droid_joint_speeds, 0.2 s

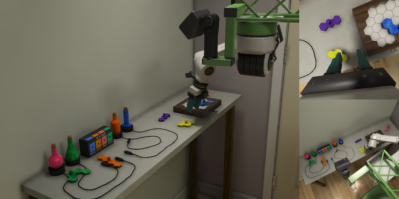R joints 97 97 -107 131 -114 62 60, 632 -203 873, 32 -11 -94, -33 -95 0, 46. Torso joints 370. Base. Camera 142 1310 1484, 40 -85 -34, -91 -42 -4

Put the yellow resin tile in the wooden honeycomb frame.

[-0.43, -0.19, 0.03, 0.31, -0.28, 0.45, 0.75, 0.51, 0.000, 0.000, 0.000, 0.00]
